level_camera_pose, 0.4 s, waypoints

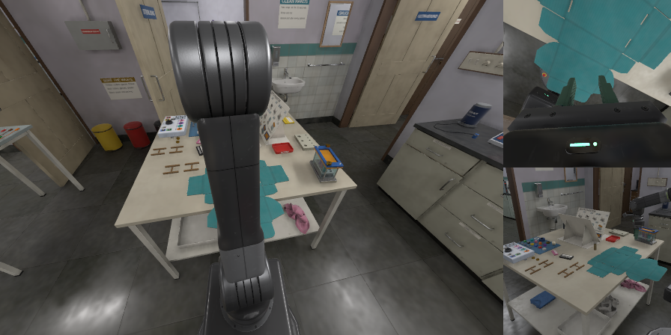R -45 443 550, 0 100 0, 72 0 69, 40. Base. Head -4 40. Camera 674, 0 64 76, 100 0 0
R489611387500600500572500569040 B500500500 E500500

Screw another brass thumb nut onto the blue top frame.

B483613454 E501500
